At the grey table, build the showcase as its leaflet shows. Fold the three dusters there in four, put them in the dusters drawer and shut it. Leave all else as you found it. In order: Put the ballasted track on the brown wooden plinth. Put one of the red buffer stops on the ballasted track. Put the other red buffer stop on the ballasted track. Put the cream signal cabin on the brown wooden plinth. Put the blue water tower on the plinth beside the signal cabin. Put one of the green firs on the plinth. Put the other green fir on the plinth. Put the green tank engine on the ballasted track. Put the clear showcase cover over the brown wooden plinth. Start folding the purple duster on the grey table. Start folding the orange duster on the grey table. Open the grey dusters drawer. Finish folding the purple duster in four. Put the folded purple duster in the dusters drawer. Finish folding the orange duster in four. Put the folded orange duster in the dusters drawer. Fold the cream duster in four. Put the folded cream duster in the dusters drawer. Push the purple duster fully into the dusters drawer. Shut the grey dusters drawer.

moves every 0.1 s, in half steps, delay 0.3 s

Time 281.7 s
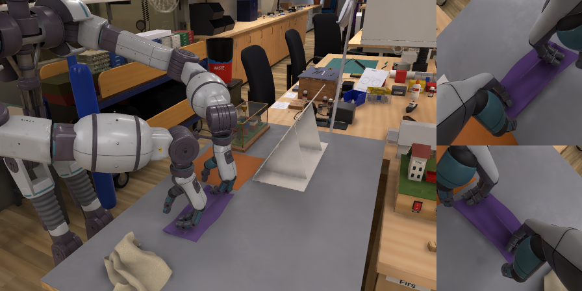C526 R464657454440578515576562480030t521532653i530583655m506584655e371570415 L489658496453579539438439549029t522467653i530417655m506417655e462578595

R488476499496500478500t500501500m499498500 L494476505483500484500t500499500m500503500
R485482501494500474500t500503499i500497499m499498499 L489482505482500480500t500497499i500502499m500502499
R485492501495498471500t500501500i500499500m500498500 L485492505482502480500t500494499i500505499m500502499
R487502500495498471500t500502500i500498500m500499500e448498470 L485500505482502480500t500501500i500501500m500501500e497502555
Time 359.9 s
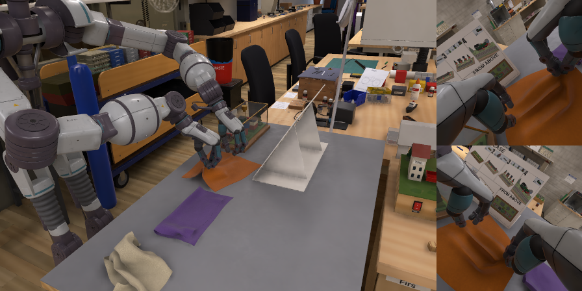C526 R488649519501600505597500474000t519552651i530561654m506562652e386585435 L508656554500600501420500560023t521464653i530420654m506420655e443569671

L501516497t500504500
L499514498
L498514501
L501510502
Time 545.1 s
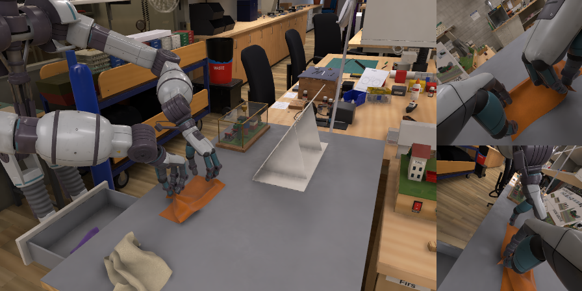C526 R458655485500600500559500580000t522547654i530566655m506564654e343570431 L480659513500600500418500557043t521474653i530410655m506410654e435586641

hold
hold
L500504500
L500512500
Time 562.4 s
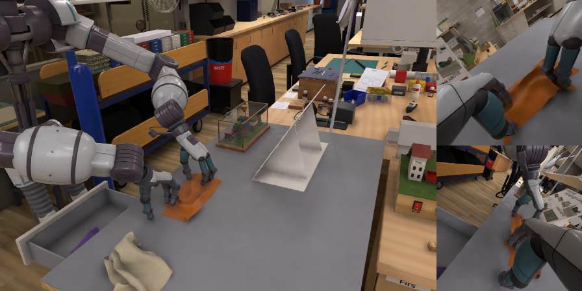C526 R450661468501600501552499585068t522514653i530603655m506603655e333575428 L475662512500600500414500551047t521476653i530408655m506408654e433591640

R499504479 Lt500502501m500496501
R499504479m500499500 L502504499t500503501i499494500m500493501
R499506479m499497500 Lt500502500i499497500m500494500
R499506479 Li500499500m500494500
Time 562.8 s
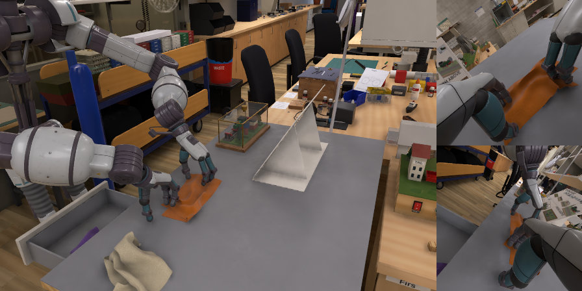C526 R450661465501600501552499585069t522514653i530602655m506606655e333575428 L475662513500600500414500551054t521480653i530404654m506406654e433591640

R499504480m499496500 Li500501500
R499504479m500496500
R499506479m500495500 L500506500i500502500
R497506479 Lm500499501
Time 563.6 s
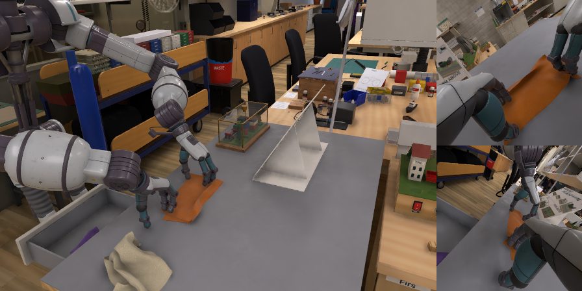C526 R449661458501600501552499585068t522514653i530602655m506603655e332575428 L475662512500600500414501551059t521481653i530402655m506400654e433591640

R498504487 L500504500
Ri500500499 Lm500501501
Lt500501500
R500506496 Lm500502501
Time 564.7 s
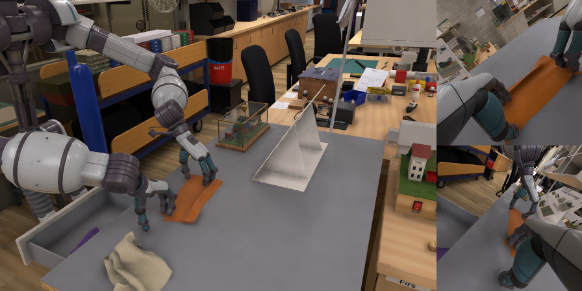C526 R449661456501600501552499585067t522514653i530602655m506602654e332576428 L475662512500600500414500551058t521482653i530403655m506403655e433591640

R500486500m500501500 L500472496501522502500
R497484499m500502500 L500478496500530500500t500499500i500502500m500501500
R499484498498502501500 L502484495500532500500t500497500
R499484498t500501500i500499500 L499486494498532501500t500499500e511472510
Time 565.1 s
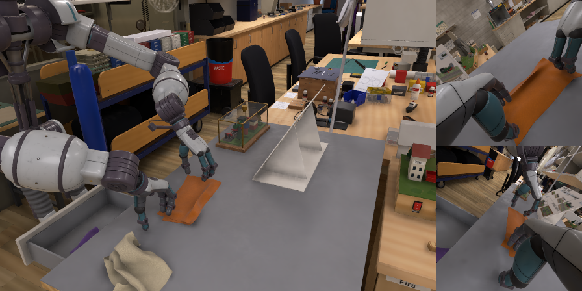C526 R449658455500600500552500585066t522514653i530602655m506600654e331574427 L476655512500600501421500561057t521481653i530403655m506404654e435587641

R499486498 L501486493498534501500t500498500i500502500
R496488497t500502500m500499500 L502484495498534501500t500495500i500504500m500502500
R496488497t500503500i500499500 L502486495501532502500t500499500i500501500m500500501
R496486495t500506500i500497500m500498500 L502484495501532502500t500496500i500502500m500502500
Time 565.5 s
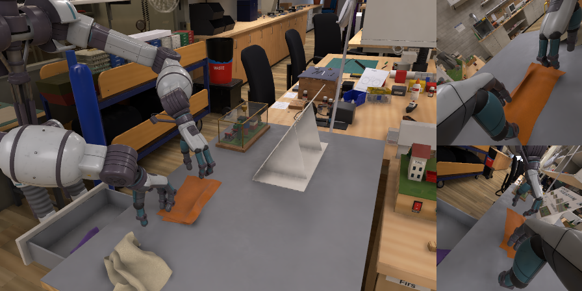C526 R449655455500600499553501585066t522514653i530602655m506601654e331572426 L476652511501600500435500576054t522479653i530405655m506404654e437582643

R497484495t499500500i500500499m499500500 L501484493501532502500t500501500i500499500m500501500
R497486493t500503500i500497500m500498500 L502484495498532501500i500501500m500502500
R497488493t500499500 L499488494498534501500i500499500
R495488494t500502500i500498500m500499500 L501490493500534500500t499500500i500501500
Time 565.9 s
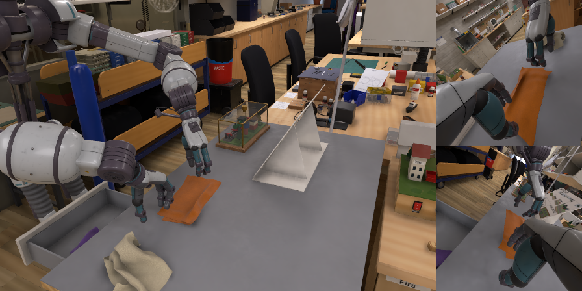C526 R448652454500600499553501585061t522518653i530599655m506600654e329571425 L476648509501600501454499589049t522476653i530407655m506406654e439577643

R495486494t500507499i500496499m500498499 L503494492501532502500t500499500e508484485
R495486494t500502500i500498500m500497500 L502496490501532502500i501500500
R494488492t500502500i500497500m500498500e497488495 L503496492500532500500i500501500
R496488491t500499500i500499500e497488495 L503496492500534500500m500501500
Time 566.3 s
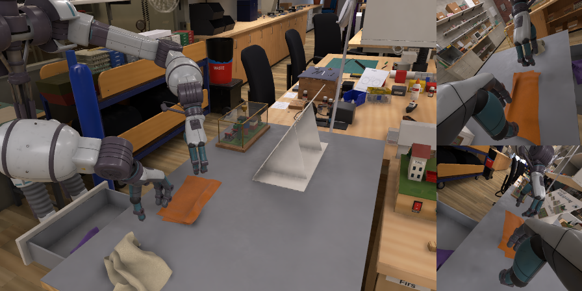C526 R447649453500600499553501585057t522520653i530597654m506598654e328570424 L476646508501600501477500597049t521477653i530407655m506407655e440574641

R495488489 L503496492500534500500
R493492490t500503500i500498500m500499500 L502498490501532502500
R494492487t500500501i500499500 L502498490501532502500t500499500
R494490487t500502500i500498500m500496500 L505494491500532500500
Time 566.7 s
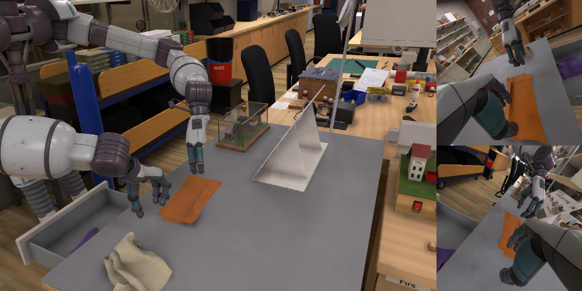C526 R446646451500600499553501585053t522522653i530594654m506596654e327568423 L477645506501600500500500600048t521477653i530408655m506408655e441573637

R495494489t500503500i500498500m500499500 L501498493500532500500m500501500
R493496490t500501500i500499500 L502500495500528500500
R496494491t500501500i500499500m500498500 L502498495500522500500
R497496493t500503500i500498500m500498500 L503498496500516500500
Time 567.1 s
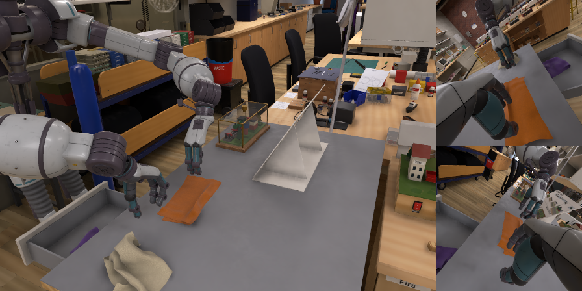C526 R445645448500600499553501585049t522524653i530592654m506594654e325567422 L477644505501600500523500597047t521476653i530408655m506408655e441575630

Rt500501500i500499500m500499500 L501498497e502492486
Rt500501500 Le503492492
Rt500499500m500499500 L500498500502500499500
hold
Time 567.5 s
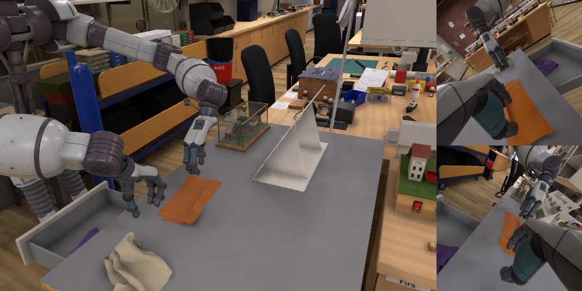C526 R444644447500600499553501585045t522526653i530591654m506593654e325567421 L478644504501600500535500594047t521476653i530408655m506409655e441575626

hold
hold
hold
R500500500 L500500500
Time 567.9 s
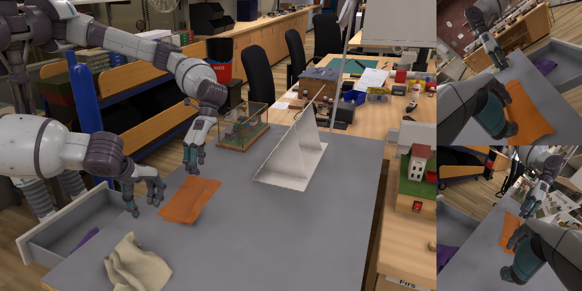C526 R444644447500600499553501585045t522525653i530591654m506592654e325567422 L478644504501600501535499594047t521476653i530408655m506409655e441574626

hold
hold
R506502504500506500500t500501500
R511506510500512500500t500505499i500498500m500499500
R518510520500518500500t500501500i500500501
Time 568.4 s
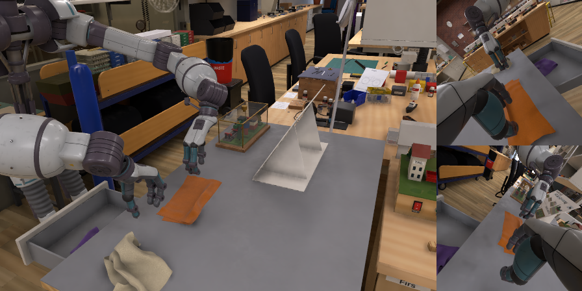C526 R444644447500600499553501585045t522525653i530591654m506591654e325567422 L478644504501600501535499594047t521476653i530408655m506409655e441574626

R523512525500524500500t500504500i500497500m500496500
R527514529502530499500i500495500m500496500e506498499
R530516530502532499500t500505500i500494500m500495500
R530516530502532499500i500495500m500496500
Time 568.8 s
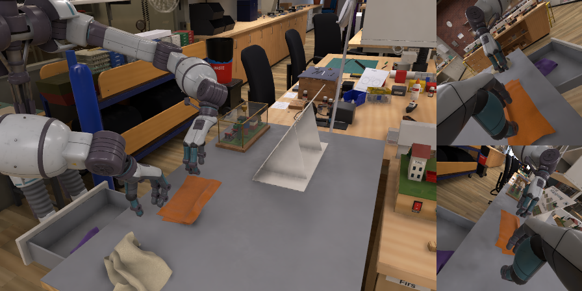C526 R448646451499600499565501576040t522528653i530589655m506589654e326567422 L478644504501600501535499594047t521476653i530408655m506409655e441574626

R531516527499532498500t499503500i500495500m500496500
R526522523499530498500t499503500i500495500m500496500
R524530522499528498500t500503500i500496500m500496500 L500502500
R521534516499526498500t500504500i500497500m500496500
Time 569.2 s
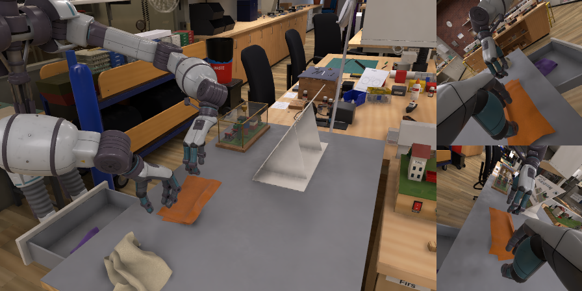C526 R454649456499600500579501561031t522532653i530583655m506584654e328567423 L478643504501600501535499594047t521476653i530408655m506409655e441574626

R519530513499522498500t500501500m500501500
R516526510500518500500t501507498i500494498m500498499
R511520508500514500500t500502500i501500500m500498500e512500506
R506510504t500504499i500498499m500498500e505496502
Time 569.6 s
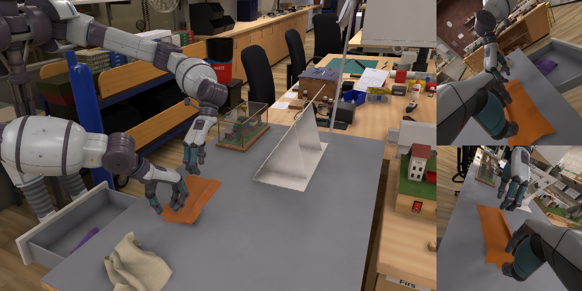C526 R458655460500600500589500546023t521536653i530578655m506580654e331568424 L478644504501600501535499594047t521476653i530408655m506409655e441574626

Rt500507499i500496499m500498500
Rt500498500i500501500m500501500
Rt500501500i500499500m500499500
Rt499495501i500505501m500500501
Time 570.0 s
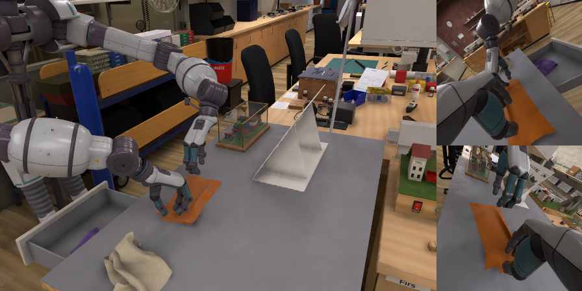C526 R460657461499600500592500540013t522542652i530574653m506578654e332568425 L478644504501600501535499594047t521476653i530408655m506409655e441574626

Ri500503501
R497504499
R495508498
R492512497
R495512498
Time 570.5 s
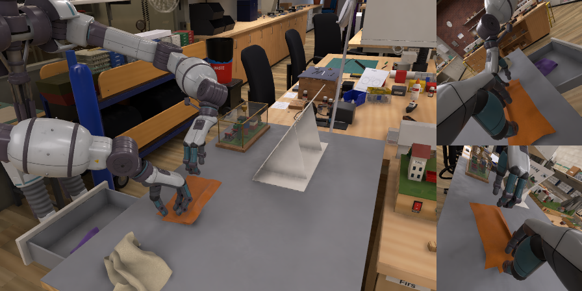C526 R460658461500600500592500540019t521538653i530578654m506579655e332568425 L478644504501600501535499594047t521476653i530408655m506409655e441574626

R497510499
R500508500
R500504500
hold
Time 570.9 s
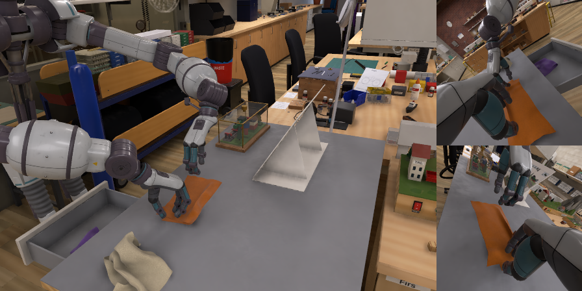C526 R459660460499600500592500540020t521538653i530579655m506579655e331569425 L478644504501600501535499594047t521476653i530408655m506409655e441574626

hold
hold
hold
R500502500m500500499
hold
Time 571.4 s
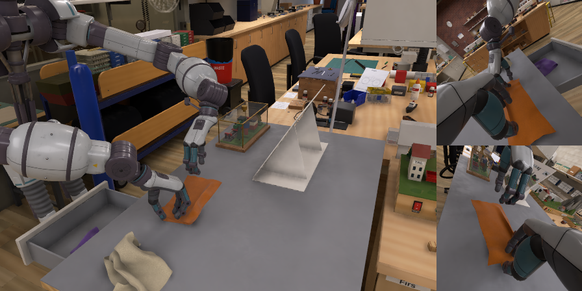C526 R459661460500600500592500540020t521538653i530579655m506578655e331570425 L478644504501600501535499594047t521476653i530408655m506409655e441574626

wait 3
R498502501
R498504501
R500506500m500500501
R500506500
hold
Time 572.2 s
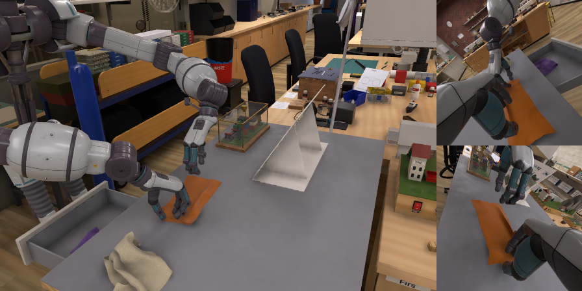C526 R458661461500600500592500540020t521537653i530578655m506578654e331570425 L478644504501600501535499594047t521476653i530408655m506409655e441574626

Rm500501501
Rt500500501
hold
Rm500502501
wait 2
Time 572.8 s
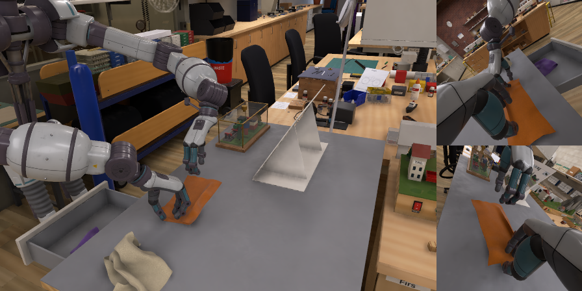C526 R459661461500600500592500540019t521538654i530578655m506578654e331570425 L478644504501600501535499594047t521476653i530408655m506409655e441574626

R500506500500504500500t501497500i500503500m500505501
R504506498500512500500t501496500i500504501m500506501
R505504497500516500500
R505504497500518500500t501494500i500505500m499507501
R505504497500518500500t500495500
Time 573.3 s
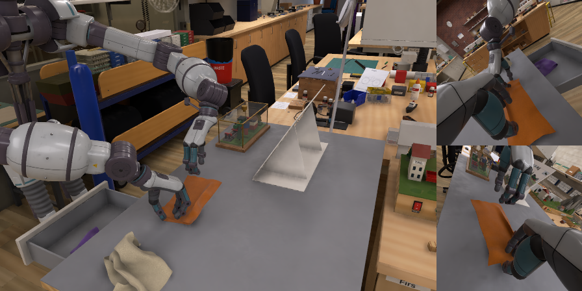C526 R459661460500600500593500537022t521537653i530580655m506580654e331570425 L478644504501600501535499594047t521476653i530408655m506409655e441574626

R505504496500518500500t500493500i500507500m499507501
R505504496501518502500t500499500i500504500m500505501
R505504496501518502500t500498500i500503500m500506501
R505506496500518500500t500499500i500502500m500506500
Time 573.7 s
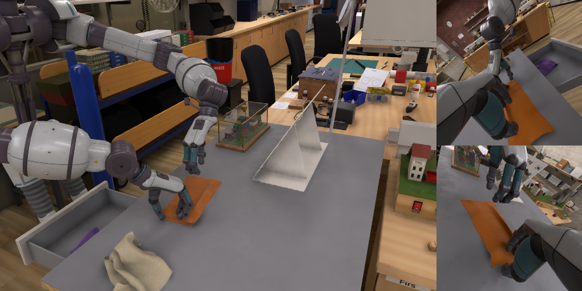C526 R460661460500600500597500525034t522531653i530585655m505585654e331570425 L478644504501600501535499594047t521476653i530408655m506409655e441574626

R505506496500518500500t500497500m500506500
R505504496500518500500i500502500m500506500
R505504496500518500500t500497500i500503500m500506501
R505506496498518501500t500497500i500504500
